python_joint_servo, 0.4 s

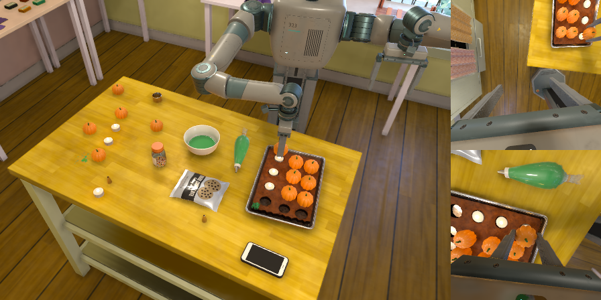R joints 79 20 -81 102 -100 97 -10, 570 -29 76, 0 0 -100, -100 0 0, 56. L joints 115 63 -84 125 116 -106 67, 429 326 323, 0 0 -100, 0 -100 0, 128. Torso joints 779. Base. Camera 1614 -67 1075, -70 -13 -71, -19 98 2
right.servo_j([1.372, 0.347, -1.417, 1.774, -1.742, 1.690, -0.167])
right.gripper.move(0.056)
left.servo_j([2.013, 1.100, -1.469, 2.188, 2.033, -1.847, 1.164])
left.gripper.move(0.128)
torso.move(0.779)
base.move(0.000, 0.000, 0.000)

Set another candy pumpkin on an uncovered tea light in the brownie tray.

right.servo_j([1.330, 0.349, -1.445, 1.759, -1.790, 1.653, -0.181])
right.gripper.move(0.053)
base.move(0.000, 0.000, -0.001)
